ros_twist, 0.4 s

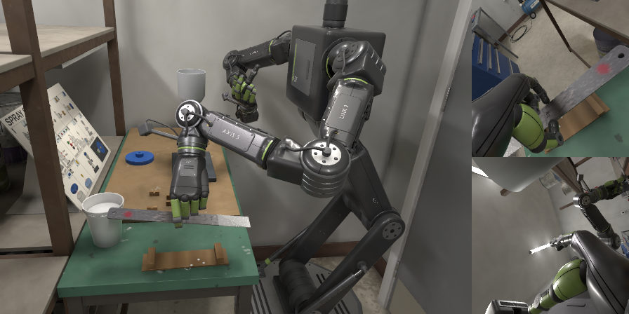R 245 -74 346, -20 31 93, 63 77 -12, 96, tips 15 -12 123, 23 105 124, 6 107 125, -10 40 66, -21 39 59. L 470 364 109, 4 -5 -100, -12 -99 4, 18, tips 17 -24 107, 17 -68 108, 6 -45 63, -10 -43 56, -22 -42 51. Base. Camera 477 998 534, -17 -90 -40, -98 17 4

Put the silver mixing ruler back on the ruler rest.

right_twist: {linear: {x: 0.000, y: 0.000, z: 0.000}, angular: {x: 0.00, y: 0.00, z: 0.00}}
right_gripper: {position: 0.096}
right_thumb: {thumb_x: 0.000, thumb_y: 0.000, thumb_z: 0.000}
right_index: {index_x: 0.000, index_y: 0.000, index_z: 0.000}
right_middle: {middle_x: 0.000, middle_y: 0.000, middle_z: 0.000}
right_ring: {ring_x: 0.000, ring_y: 0.000, ring_z: 0.000}
right_little: {little_x: 0.000, little_y: 0.000, little_z: 0.000}
left_twist: {linear: {x: -0.012, y: 0.007, z: -0.079}, angular: {x: 0.12, y: 0.20, z: 0.11}}
left_gripper: {position: 0.003}
left_thumb: {thumb_x: 0.000, thumb_y: 0.000, thumb_z: 0.000}
left_index: {index_x: 0.000, index_y: 0.000, index_z: 0.000}
left_middle: {middle_x: 0.000, middle_y: 0.000, middle_z: 0.000}
left_ring: {ring_x: 0.000, ring_y: 0.000, ring_z: 0.000}
left_little: {little_x: 0.000, little_y: 0.000, little_z: 0.000}
cmd_vel: {linear: {x: 0.000, y: 0.000}, angular: {z: 0.000}}
